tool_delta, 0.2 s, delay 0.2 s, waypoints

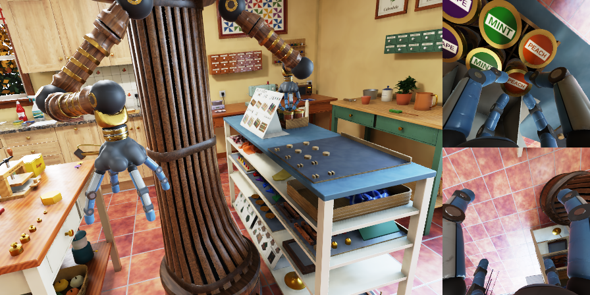R -280 350 633, 0 100 0, 73 0 68, 195, tips 0 -110 179, 109 0 179, 0 109 179, -109 0 179. L 432 367 1782, 1 100 0, 100 -1 1, 50, tips 0 35 179, 35 0 179, 0 -35 179, -34 0 179. Base. Camera 505, -3 33 94, 100 9 0

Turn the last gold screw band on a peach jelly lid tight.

R500499500m500500500 L499500512501501477501t500500500i500500500m499499501r500500501 B500500500
